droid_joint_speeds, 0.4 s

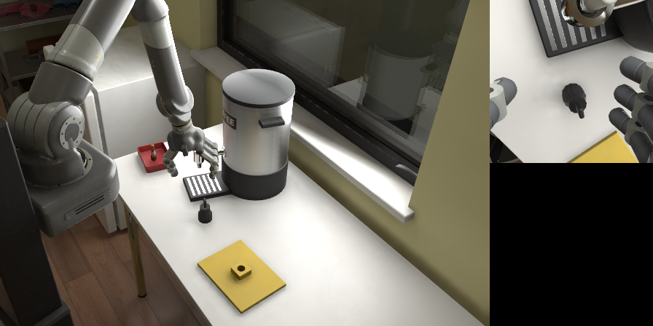R joints -18 49 -6 121 -4 -1 66, 535 89 158, 21 -2 -98, 68 -72 16, 101, tips 0 -69 176, 30 56 178, 0 55 178, -30 55 178. Torso joints 930. Camera -319 -866 1163, 60 52 -61, 67 -74 3

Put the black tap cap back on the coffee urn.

[0.69, 0.26, 0.36, -0.24, -0.81, 0.46, -0.95, 0.52, 0.000, 0.030, 0.000, 0.000, -0.018, 0.000, 0.000, -0.018, 0.000, 0.000, -0.017, 0.000, 0.000]
